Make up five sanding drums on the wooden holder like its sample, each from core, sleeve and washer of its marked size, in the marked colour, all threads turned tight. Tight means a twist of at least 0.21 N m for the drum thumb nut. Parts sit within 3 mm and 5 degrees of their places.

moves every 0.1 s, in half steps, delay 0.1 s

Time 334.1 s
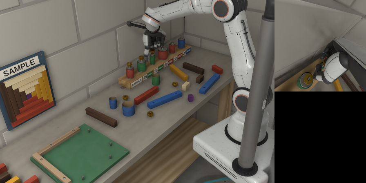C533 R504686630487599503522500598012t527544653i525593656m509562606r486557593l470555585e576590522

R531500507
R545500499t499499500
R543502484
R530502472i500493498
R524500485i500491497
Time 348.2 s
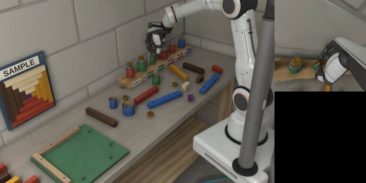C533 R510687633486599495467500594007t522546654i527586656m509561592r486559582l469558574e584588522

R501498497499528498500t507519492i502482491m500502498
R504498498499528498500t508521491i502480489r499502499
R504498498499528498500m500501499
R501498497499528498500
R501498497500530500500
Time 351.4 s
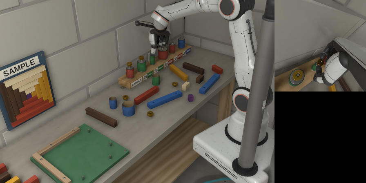C533 R510684632486599502509500600018t524539655i524594657m509562605r486558592l469555584e580588520

R487470484500480500500
R479474476500472500500
R474478470500464500500
R472484469500460500500
R469486467500456500500
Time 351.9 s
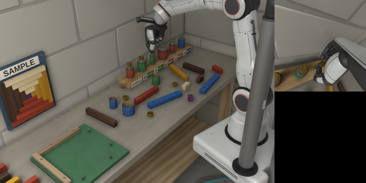C533 R504677626486599499484499599018t524538655i524595657m509562605r486558594l469555585e583587516

R471492467499456503500
R471498467499458503500
R472510470499462503500
R477520475499468503500
R489532485499476503500
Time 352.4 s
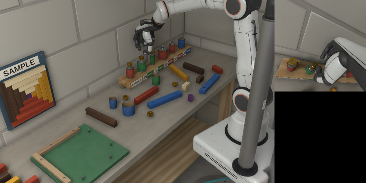C533 R495678617489599494445499584018t524538655i524595657m509562605r486558594l469555585e584586516

R497538493497486503500
R499536498497494503500
R501528497
R501514497500500500500
R502502499
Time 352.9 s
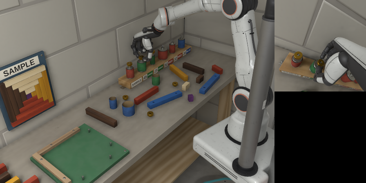C533 R494686616488599492439499580018t524538655i524595657m509562605r486558594l469555585e582587519

hold
hold
R504498498t500505500i500496499
R506498498t500506500i500494500
hold
Ri501495500
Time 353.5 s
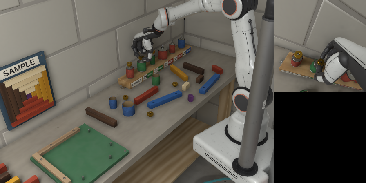C533 R495686616489599492440499580012t524543655i524591657m509562605r486558594l469555585e582587519

Rt500496500i501494500
Ri500498500
Rt501506497i501492496m500500498r500500498l501500498
Rt502517493i503485491m500500495r500500496l501500496
Rt503523490i505478487r500500496l501501496
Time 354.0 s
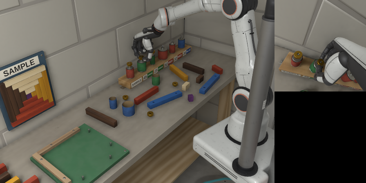C533 R494686616489599492440499580009t524543654i525586657m509562604r486558592l470555584e582587519

R503498497500504500500m500500495r500500496l501501496
R503496497500516500500t502521491i502478488m500500496r500500496l501501496
R502496495500524500500t502521492m500500496r500501496
R500496496500526500500m500500496r500501496l500501497
R500496496500528500500t504520491m500500496r500501496l500501497
